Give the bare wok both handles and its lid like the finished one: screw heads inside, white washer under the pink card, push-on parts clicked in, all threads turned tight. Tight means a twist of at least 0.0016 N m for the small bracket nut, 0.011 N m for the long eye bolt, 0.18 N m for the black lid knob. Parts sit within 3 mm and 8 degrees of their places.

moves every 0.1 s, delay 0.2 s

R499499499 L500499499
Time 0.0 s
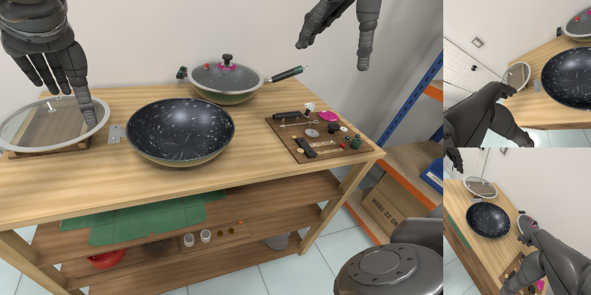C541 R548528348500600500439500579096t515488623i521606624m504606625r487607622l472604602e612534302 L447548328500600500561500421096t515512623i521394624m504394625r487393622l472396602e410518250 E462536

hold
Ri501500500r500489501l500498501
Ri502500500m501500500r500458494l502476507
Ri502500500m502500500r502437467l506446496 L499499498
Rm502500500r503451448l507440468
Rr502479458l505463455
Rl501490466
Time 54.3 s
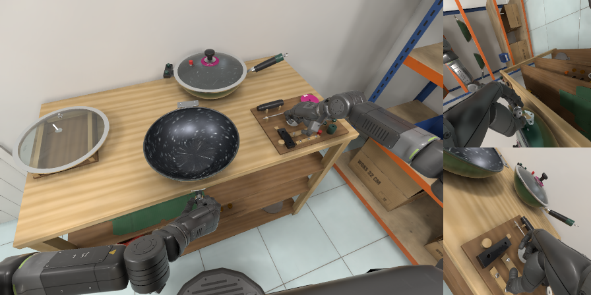C552 R569644384507599510436496577025t516519607i516574608m507543574r490540566l478539559e612582292 L486635309486546588403478496018t516473624i524441625m506438625r490457556l478458551e393604257 E490552

Ri501494500
Rt500503500i500499499
Rt500500498i501492497m500500499r500500499l501500499
Rt500497500i500499500m500501500r500500501l501500500
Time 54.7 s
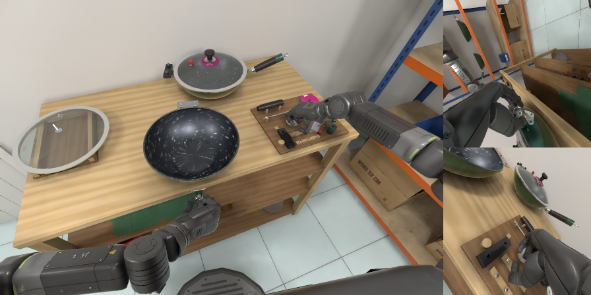C552 R569644384507599510436496577009t517530607i518564608m507543574r490540566l478539559e612582292 L486635309486546588403478496018t516473624i524441625m506438625r490457556l478458551e393604257 E490552

Rt500501500r500500501
Rt501509497i501494497m500500499r500500499l500500499
Rt500501500i500501500m499500500r500500501l500500501
Rt500499501r500500501l500500501
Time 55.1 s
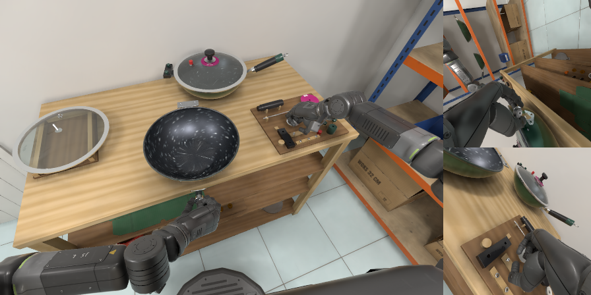C552 R569644384507599510436496577008t517529606i518561608m507544574r490540566l479539559e612582292 L486635309486546588403478496018t516473624i524441625m506438625r490457556l478458551e393604257 E490552

Rm500500501r500500501l500500501
hold
Li497511496m499517491
hold
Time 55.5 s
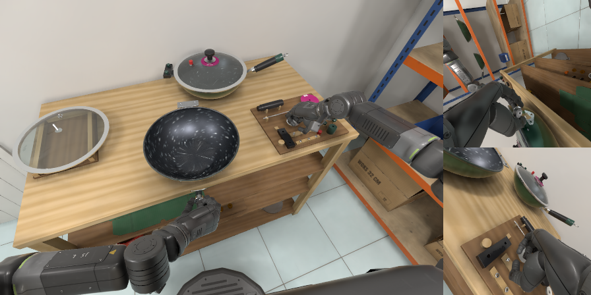C552 R569644384507599510436496577006t517532606i518561608m506544574r490540566l479539560e612582292 L486635309486546588403478496018t516473624i524441625m506438625r490457556l478458551e393604257 E490552

hold
hold
hold
Lt502470489i498512496
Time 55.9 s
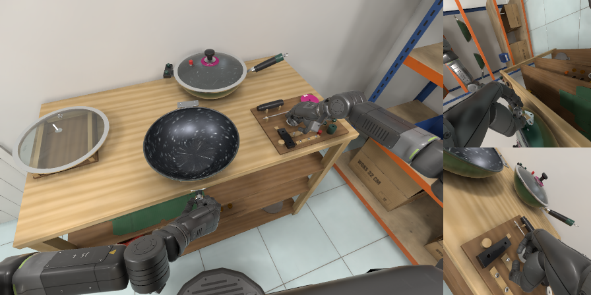C552 R569644384507599510436496577006t517532607i518562608m506544574r490540566l479539560e612582292 L486635309486546588403478496018t516473624i523440625m506438625r490457556l478458551e393604257 E490552

Lm499518491
Lt502469488i498513495
hold
hold
R499502499 Lt502467487i497513495m500519490
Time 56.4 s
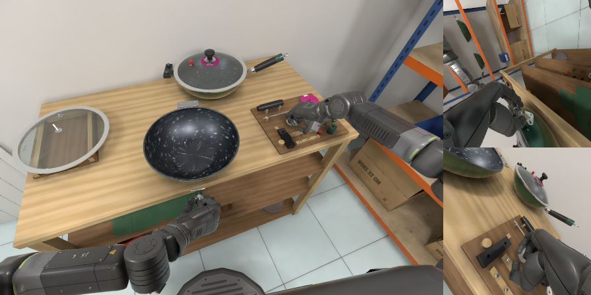C552 R569644384507599510436496577006t517532607i518562608m506544574r490540566l479539560e612582292 L486635309486546588403478496018t516472624i524441625m505438625r490457556l478458551e393604257 E490552

R499506499
R498510499
R498512499 Lt502466486
R498512499
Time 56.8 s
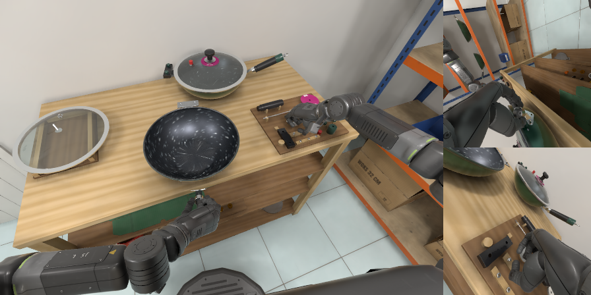C552 R569646384507599511436496577006t517532607i518562608m506544574r490540566l479539560e611583292 L486635309486546588403478496019t515473624i524441625m509438625r490457556l478458551e393604257 E490552

R499510499
R499506499 Lt503468488i498512496m496519491
R499503499 Lt502475492i499508497m496516493
R499501499
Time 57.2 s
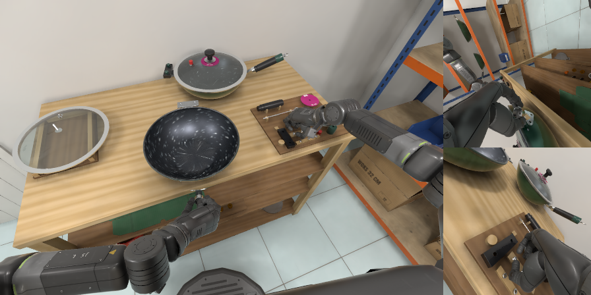C552 R569651384507599510436496577006t517532607i518562608m506544574r490540566l479539560e610585292 L486635309486546588403478496019t515473624i523441625m509438625r490457556l478458551e393604257 E490552

hold
Lt502475491
R499498500
Rt500503500i500497500 Lt502473491i498509497m499517492
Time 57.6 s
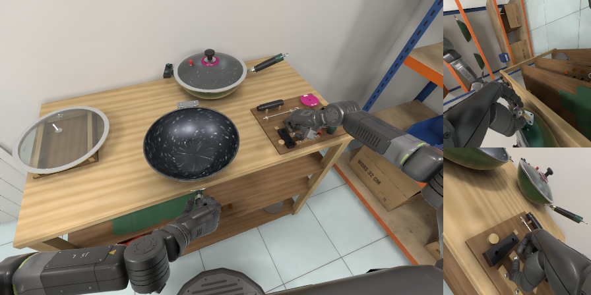C552 R569652384507599510436496577006t517532607i518562608m506544574r490540566l479539560e610586292 L486635309486546588403478496018t515473624i524441625m506438625r490457556l478458551e393604257 E490552

Rt500505500i500495500 Li498510497
Lt502472490i498510496
Ri501495500 Li498511496
Ri501495500 Lt502471489m500518491
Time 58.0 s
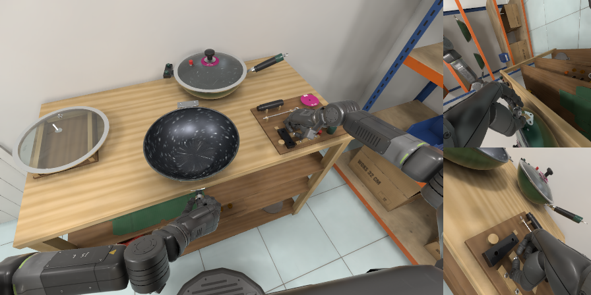C552 R569652384507599510436496577001t517535607i518558608m506544574r490540566l479539560e609586292 L486635309486546588403478496018t516472624i524441625m505438625r490457556l478458551e393604257 E490552

Rt500497500i500497500
Rt500500499i500499499m500500499r500500499l500500499 Lt502470489i497511496
Rt501501498m500500497r500500497l501500498 Li497512496m502519491
R499500499t500503499i500498499l501500497 Lt501470488i497512495m502519490
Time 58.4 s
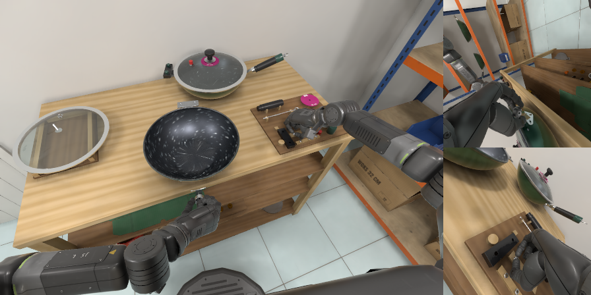C552 R569652384507599511436496577000t517534607i519555608m506544574r490540566l479539560e609586292 L486635309486546588403478496017t516472624i524441625m503438625r490457556l478458551e393604257 E490552

Rm500500497r500500497 Lt501469487i497513495
Rm500500497r500500497l500501498 Lt501471489i498511496m498519491
Rr500501498 Lt500476491i499508497m498516492
R500500499i500498499r500501498l500501499
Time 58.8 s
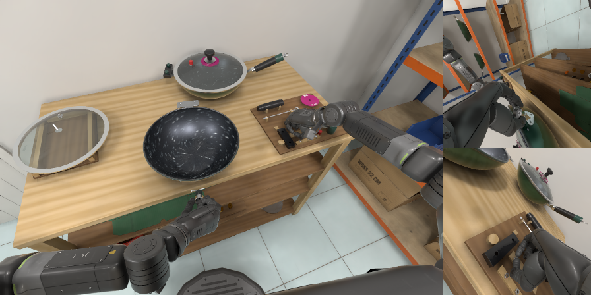C552 R569652384507599511436496577000t517536606i519554607m507544571r490540563l479539557e609586292 L486635309486546588403478496018t516472624i524441625m508437625r490457556l478458551e393604257 E490552

Rm500500499
Rl500500499 Lt501475492i498507498
hold
hold
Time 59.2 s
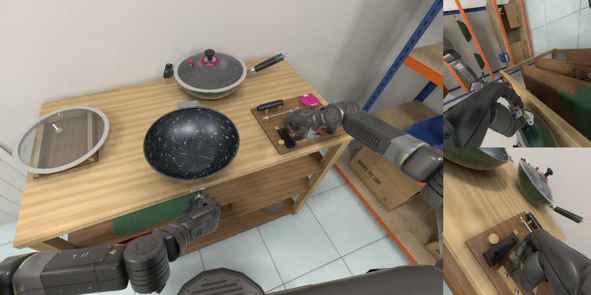C552 R569652384507599511436496577000t517536606i519554607m507544569r490541561l479540555e609586292 L486635309486546588403478496018t515473624i525442625m507437625r490457556l478458551e393604257 E490552

hold
R499499500
hold
hold
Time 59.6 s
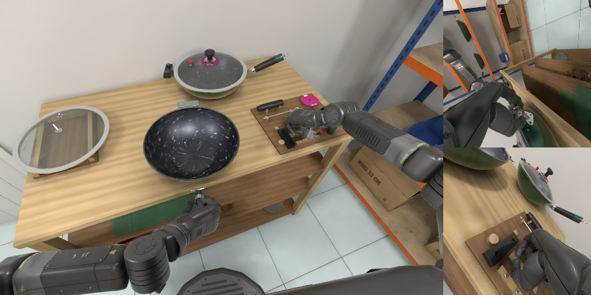C552 R569652384507599511436496577000t517536606i519554607m507544568r490541561l478540555e610586292 L487635309486546588403478496018t515473624i524441625m507437625r490457556l478458551e393604257 E490552

hold
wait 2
R499498499
R499496499
R499494499
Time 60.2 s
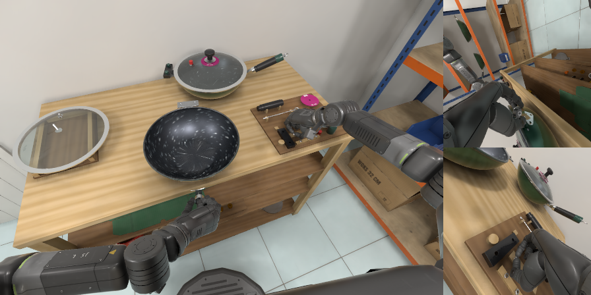C552 R569652384507599510436496577000t517536606i519554607m507544568r490541561l478540555e609586292 L486635309486546588403478496018t515473624i524441625m507437625r490457556l478458551e393604257 E490552

R499491500
R500489500
R500487499
R499485499
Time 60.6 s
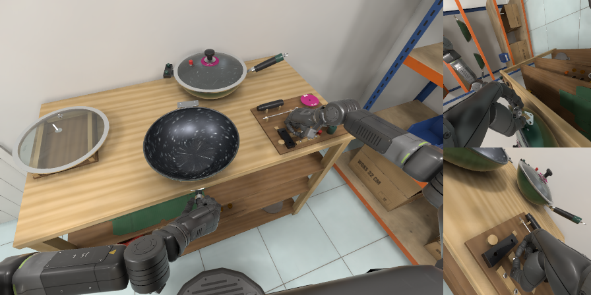C552 R569650384507599510436496577000t517536606i519554607m507544568r490541561l478540555e610585292 L486635309486546588403478496018t515473624i524441625m507437625r490457556l478458551e393604257 E490552

R499484499
R499486500
R499488500
hold
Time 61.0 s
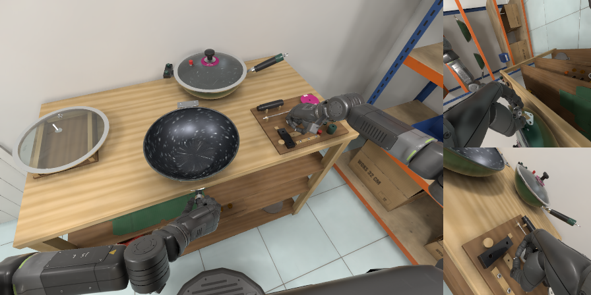C552 R569644384507599511436496577000t517536606i519554607m507544568r490541561l478540555e612582292 L486635309486546588403478496018t515473624i524441625m507437625r490457556l478458551e393604257 E490552

R499497499
Lt502475491
hold
hold
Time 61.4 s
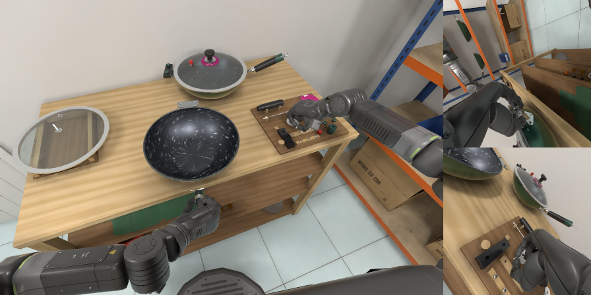C552 R569642384507599511436496577000t517536606i519554607m507544568r490541561l478540555e612582292 L486635309486546588403478496018t515473624i524441625m507437625r490457556l478458551e393604257 E490552

hold
hold
hold
hold
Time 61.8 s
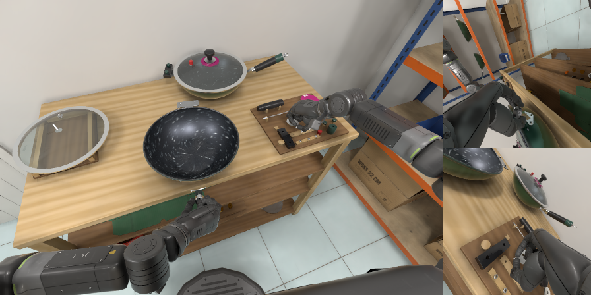C552 R569642384507599510436496577000t517536606i519554607m507544568r490541561l478540555e612582292 L486635309486546588403478496018t516472624i524441625m507437625r490457556l478458551e393604257 E490552

R499494499
R499490499
R500485500
R498481499
R496476498499500500500
R493474496497500501500
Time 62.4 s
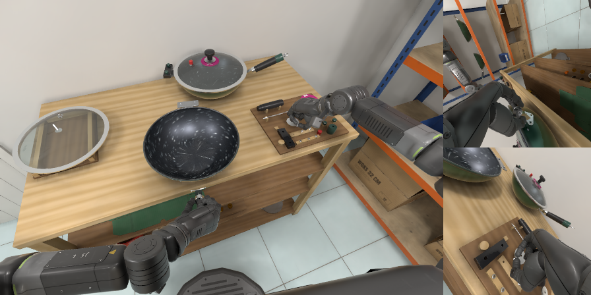C552 R569639384507599511436496577000t517536606i519554607m507544568r490541561l478540555e613581292 L486635309486546588403478496018t516472624i524441625m507437625r490457556l478458551e393604257 E490552

R485475492492500503500
R477478487488501505500
R472482484486501505500
R470485484485501505500
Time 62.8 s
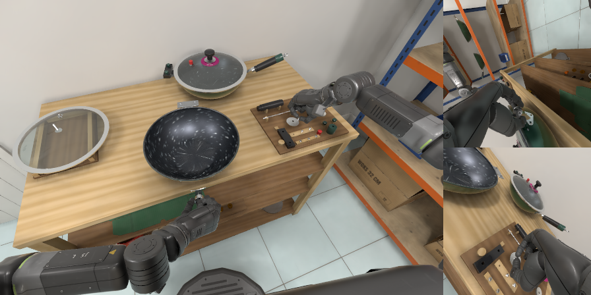C552 R566629383505600505436499577000t517536606i519554607m507544568r490541561l478540555e613578293 L486635309486546588403478496018t516472624i524441625m507437625r490457556l478458551e393604257 E490552

R468488483485501505500
R469489483485501504500
R468489482485500502500
R468490482484500501500t501503499e483496517
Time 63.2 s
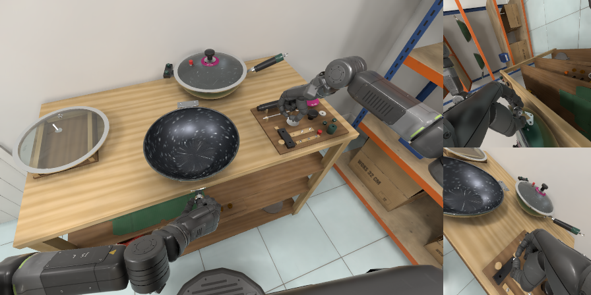C552 R554623375497599485437510577000t517536606i519554607m507544568r490541561l478540555e609577298 L486635309486546588403478496018t516472624i524441625m507437625r490457556l478458551e393604257 E490552

R468492482485500500500
R468493482486500499500
R467494482486500497500
R466495482486500496500
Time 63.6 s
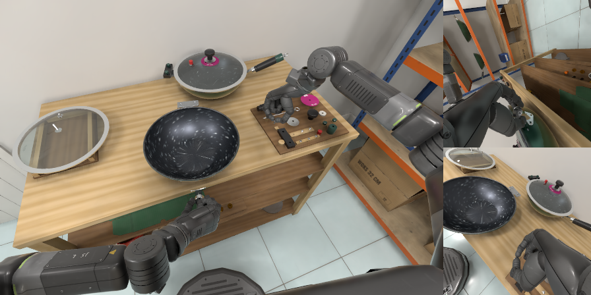C552 R541620367495593463437526573000t518536606i519554607m507544568r490541561l478540555e602576304 L486635309486546588403478496018t516472624i524441625m507437625r490457556l478458551e393604257 E490552

R466497481487500495500
R467498481488500495500
R467498481489500493500
R467500481489500492500
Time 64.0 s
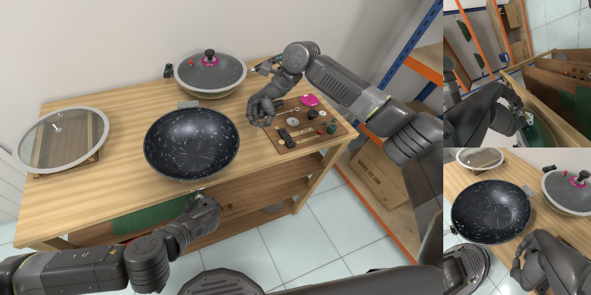C552 R527618359500584446439543567000t518536606i519554607m507544568r490541561l478540555e592576311 L487635309486546588403478496018t516472624i524441625m507437625r490457556l478458551e393604257 E490552

R466501480490500491500
R467502481491500491500
R466503480492500490500
R467504481492501489500e464496509
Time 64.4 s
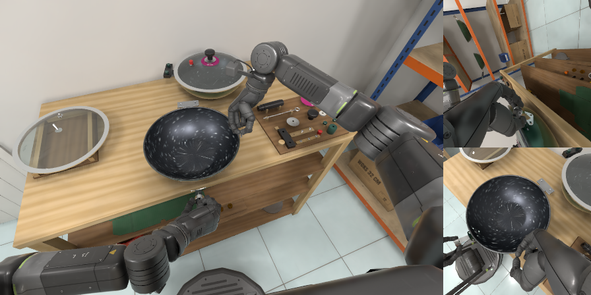C552 R514618351508574433445560559000t518536606i519554607m507544568r490541561l478540555e580576317 L487635309486546588403478496018t516472624i524441625m507437625r490457556l478458551e393604257 E490552

R469505481494501488500
R471506482495501489500
R473510483496501491500 Lt500476492
R477513486497500493500e472499502
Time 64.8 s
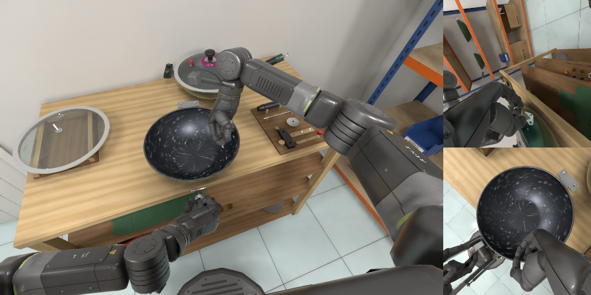C552 R500619343519563425456574551000t518536606i519554607m507544568r490541561l478540555e565576320 L487635309486546588402478496018t516472624i524441625m507437625r490457556l478458551e394604257 E490552

R481516488499500495500e479497502
R485518491e485501500
R488520493
R489520493500500500500
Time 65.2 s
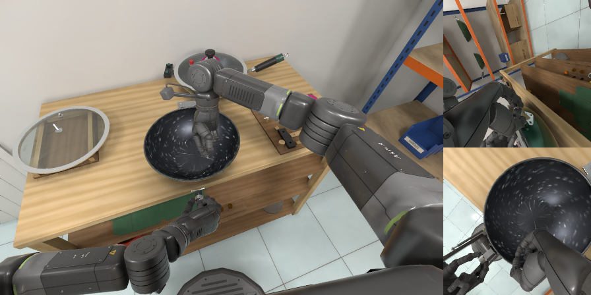C552 R490625337525557422465580548000t518536606i519554607m507544568r490541561l478540555e554575321 L487636309486546588402478496018t516472624i524441625m507437625r490457556l478458551e394604257 E490552

R490519494
R491516494
R493514494
R495511494
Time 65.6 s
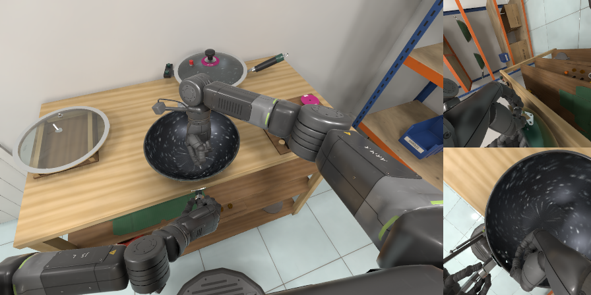C552 R485633335526557422466581548000t518536606i519554607m507544568r490541561l478540555e548579320 L487635309486546588402478496018t516472624i524441625m507437625r490457556l478458551e394604257 E490552

R498508493
R501505493
R502503495
R502501496
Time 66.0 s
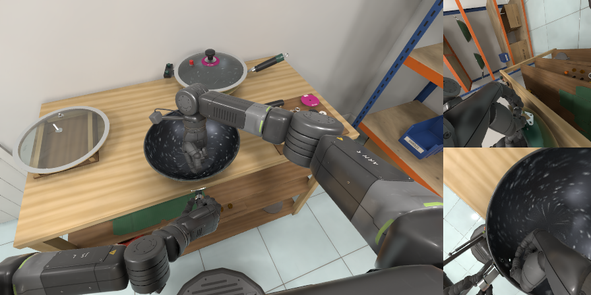C552 R483638332525557422466581548000t518536606i519554607m507544568r490541561l478540555e546581318 L487635309486546588402478496018t516472624i524441625m507437625r490457556l478458551e394604257 E490552

hold
hold
hold
hold
